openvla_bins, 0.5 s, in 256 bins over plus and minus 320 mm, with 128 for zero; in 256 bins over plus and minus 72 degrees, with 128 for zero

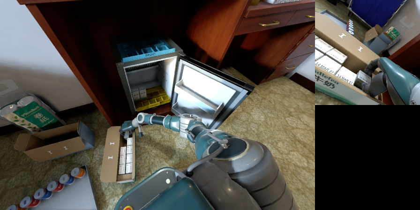R -228 215 846, -20 62 75, -97 -5 -22, 31, tips 15 26 124, 24 72 125, 6 71 125, -10 40 66, -22 39 59. Base. Head -32 52. Camera 938, 0 -61 -79

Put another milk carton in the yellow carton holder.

126 130 129 130 139 119 121 128 125 128 128 129 128 128 129 128 128 128 128 128 128 128 128 128 128 128 128
